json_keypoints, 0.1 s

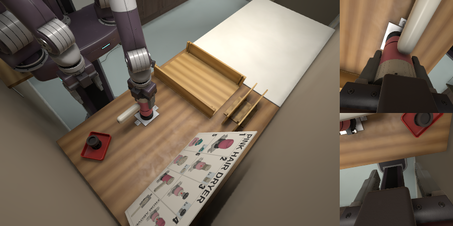R 314 -120 1052, 0 0 -100, 0 -100 0, 72. L 434 24 969, -1 1 -100, -98 -19 1, 58. Base. Camera 752 -204 1551, -31 39 -87, 73 68 5
{"right": {"points": [314.4, -119.6, 1172.2, 314.1, -73.8, 1052.1, 313.9, -166.3, 1052.4]}, "left": {"points": [435.1, 23.5, 1089.5, 396.0, 16.9, 969.7, 472.6, 32.0, 969.3]}, "base": [0.0, 0.0, 0.000]}

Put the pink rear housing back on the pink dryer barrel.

{"right": {"points": [314.6, -119.3, 1172.2, 314.2, -73.6, 1052.0, 313.9, -166.1, 1052.5]}, "left": {"points": [434.7, 23.5, 1082.7, 400.7, 17.4, 962.8, 467.8, 30.6, 962.6]}, "base": [0.2, -0.1, 0.000]}
